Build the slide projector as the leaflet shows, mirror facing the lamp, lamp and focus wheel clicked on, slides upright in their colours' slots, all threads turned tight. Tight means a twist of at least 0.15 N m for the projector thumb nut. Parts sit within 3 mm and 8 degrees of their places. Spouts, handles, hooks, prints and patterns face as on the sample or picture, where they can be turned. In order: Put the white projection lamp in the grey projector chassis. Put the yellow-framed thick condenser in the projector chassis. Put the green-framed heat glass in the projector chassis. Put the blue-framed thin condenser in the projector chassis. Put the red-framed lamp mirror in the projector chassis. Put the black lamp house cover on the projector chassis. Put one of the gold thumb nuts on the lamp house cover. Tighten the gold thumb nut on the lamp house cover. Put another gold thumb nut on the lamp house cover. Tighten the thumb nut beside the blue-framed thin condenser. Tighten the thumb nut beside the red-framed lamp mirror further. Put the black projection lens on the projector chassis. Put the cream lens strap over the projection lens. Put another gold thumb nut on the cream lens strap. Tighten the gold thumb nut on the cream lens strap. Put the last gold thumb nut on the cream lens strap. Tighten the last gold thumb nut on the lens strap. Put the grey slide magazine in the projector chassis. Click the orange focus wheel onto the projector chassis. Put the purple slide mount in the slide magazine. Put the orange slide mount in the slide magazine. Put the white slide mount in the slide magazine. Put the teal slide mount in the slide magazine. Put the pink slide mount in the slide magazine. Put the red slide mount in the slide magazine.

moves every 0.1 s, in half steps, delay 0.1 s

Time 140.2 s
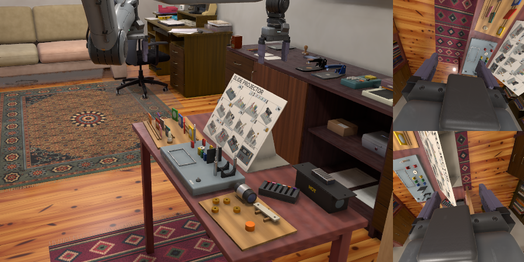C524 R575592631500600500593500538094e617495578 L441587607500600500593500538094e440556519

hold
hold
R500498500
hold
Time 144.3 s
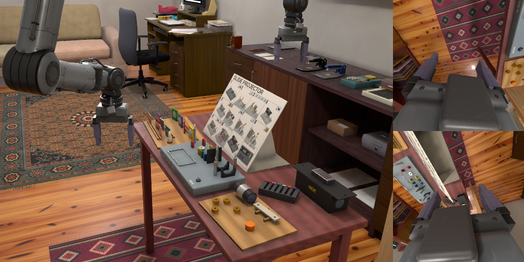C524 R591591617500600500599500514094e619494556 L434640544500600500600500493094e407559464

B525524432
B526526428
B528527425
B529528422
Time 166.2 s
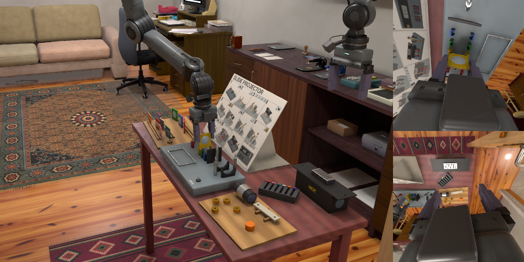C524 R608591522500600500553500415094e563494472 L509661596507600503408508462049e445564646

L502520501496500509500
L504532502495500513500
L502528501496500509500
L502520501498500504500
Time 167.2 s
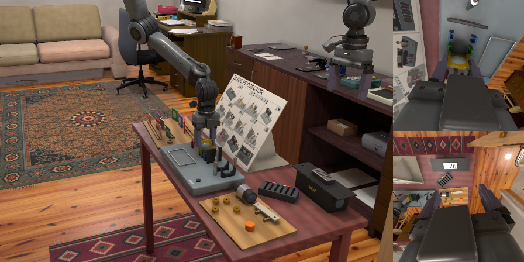C524 R608591522500600500553500415094e563494472 L510667597499600500407500462049e450564640

hold
hold
hold
hold
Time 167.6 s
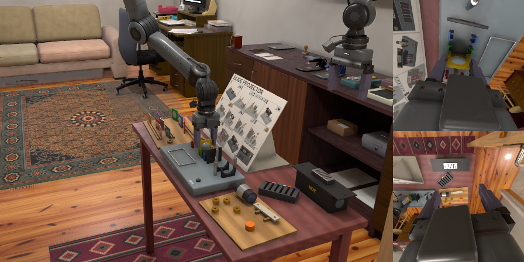C524 R608591522500600500553500415094e563494472 L510667597500600500407500462056e450564641

hold
hold
L500478500
L499454502499500502503
L495432511499508502500
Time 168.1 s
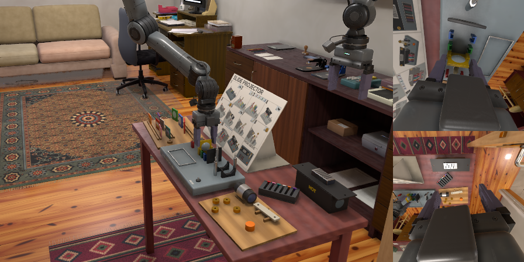C524 R608591522500600500553500415094e563494472 L510664597500600500407500462056e449564641

L491420527502516501500
L483430556502524501500
L475450581500532500500e463494547
L468472597500538500500
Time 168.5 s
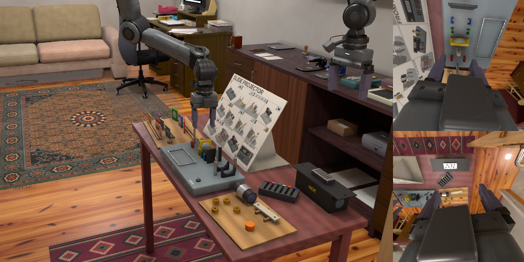C524 R608591522500600500553500415094e563494472 L506648608499600500402500479059e439564649

L468488604500538500500
L467502605500538500500
L465508605500538500500
L466514603499538502500
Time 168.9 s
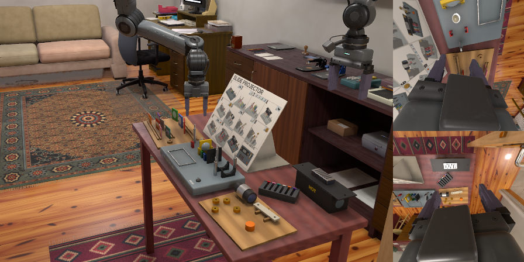C524 R608591522500600500553500415094e563494472 L500647628500600500400500504059e434560662

L466518603499536502500
L468518604500536500500
L466518603500538500500
L467518601500538500500
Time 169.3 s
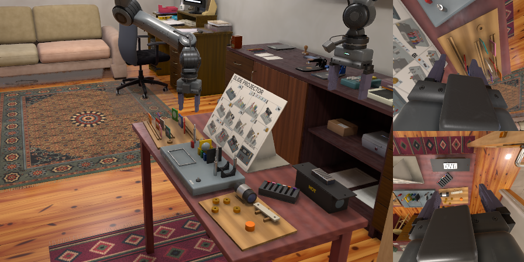C524 R608591522500600500553500415094e563494472 L492650650499600500405499532059e429551677

L469518602500536500500
L467520601500536500500
L467518601500538500500
L467518601500538500500
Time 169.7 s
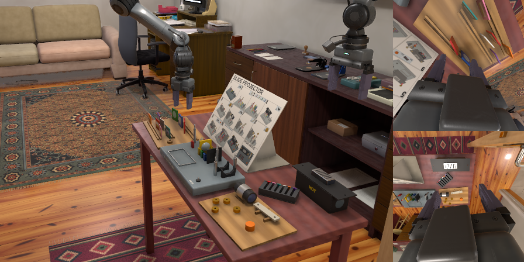C524 R608591522500600500553500415094e563494472 L484655676499600500420499561059e424541689

L467520601501536498500
L468520599501536498500
L469520591500534500500
L481522568500526500500
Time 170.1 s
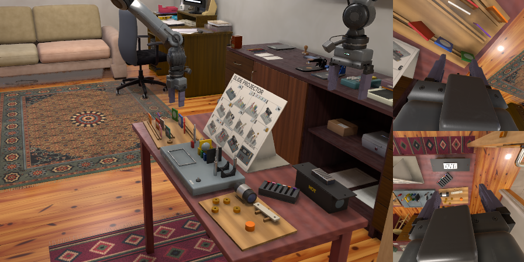C524 R608591522500600500553500415094e563494472 L477660697500600500440500580059e424536693

L489524537500518500500
L496518514500510500500
hold
hold
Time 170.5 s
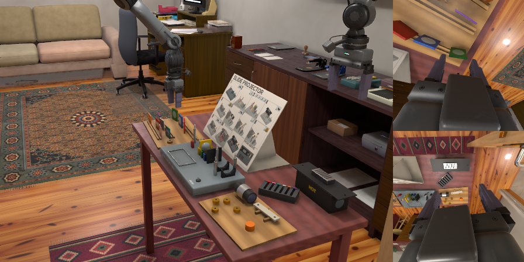C524 R608591522500600500553500415094e563494472 L476663702500600500447500585059e427537692

hold
hold
hold
L499512497
L500526496
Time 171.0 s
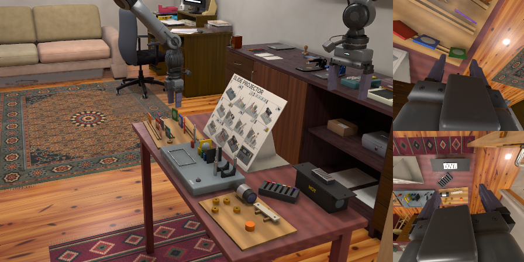C524 R608591522500600500553500415094e563494472 L476663702500600500447500585059e427537692

L502538496498498499500
L500542500
L500536500500500500500
L501524498
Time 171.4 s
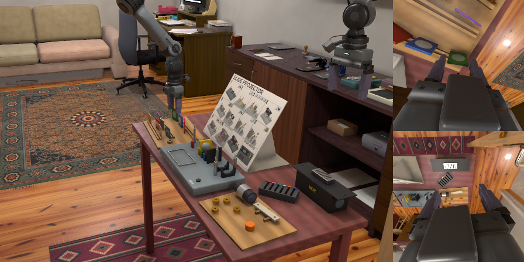C524 R608591522500600500553500415094e563494472 L476672702500600499446501584059e432543687

L502512501
hold
L500500500
L500500500500500500496
hold
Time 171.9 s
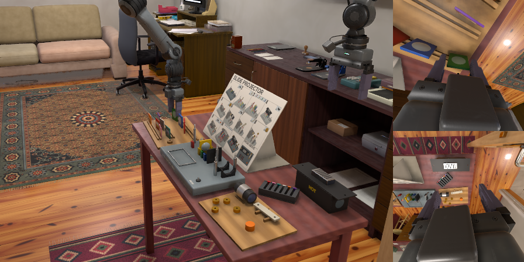C524 R608591522500600500553500415094e563494472 L476674702500600500446500584059e434544686

hold
L500500500500500500496
L500500500500500500496
L500500500500500500496
